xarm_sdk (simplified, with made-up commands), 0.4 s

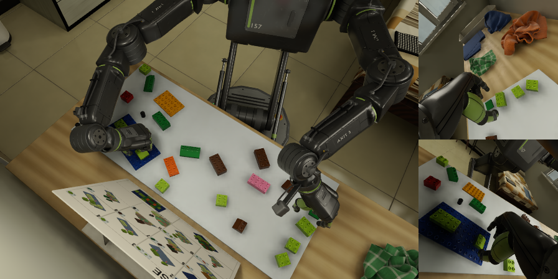R 514 -330 66, 1 1 -100, -77 64 0, 32, tips 15 14 124, 15 79 126, 7 43 74, -10 40 66, -22 39 59. L 635 178 117, -1 0 -100, -38 -93 0, 32, tips 15 -14 124, 15 -79 125, 6 -44 75, -10 -40 66, -22 -39 59. Base. Camera 863 -64 877, -46 -7 -89, -20 98 3
right.set_servo_cartesian([513.8, -329.8, 65.9, -180.0, 0.5, -129.5])
right.set_gripper_position(285)
right.move_thumb(15.3, 14.1, 124.4)
right.move_index(14.8, 79.3, 125.7)
right.move_middle(6.6, 43.3, 73.7)
right.move_ring(-9.8, 40.4, 65.7)
right.move_little(-21.6, 39.4, 59.1)
left.set_servo_cartesian([634.6, 178.3, 117.4, 180.0, 0.3, -22.1])
left.set_gripper_position(283)
left.move_thumb(14.9, -14.4, 124.2)
left.move_index(15.4, -79.1, 125.4)
left.move_middle(6.1, -43.6, 74.7)
left.move_ring(-10.0, -40.2, 65.7)
left.move_little(-21.7, -39.0, 59.3)
base.move(0.0, 0.0, 0.0)

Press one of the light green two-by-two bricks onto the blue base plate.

right.set_servo_cartesian([513.9, -329.4, 89.2, -179.9, 0.5, -129.5])
right.set_gripper_position(286)
right.move_thumb(15.3, 14.3, 124.4)
right.move_index(14.7, 79.2, 125.7)
right.move_middle(6.6, 43.3, 73.9)
right.move_ring(-9.8, 40.1, 65.2)
right.move_little(-21.3, 39.4, 58.5)
left.set_servo_cartesian([634.7, 178.2, 117.1, 179.9, 0.3, -22.1])
left.set_gripper_position(280)
left.move_thumb(15.1, -14.6, 124.4)
left.move_index(15.4, -79.3, 125.4)
left.move_middle(6.1, -43.6, 74.8)
left.move_ring(-10.1, -40.3, 65.6)
left.move_little(-21.5, -39.0, 59.2)
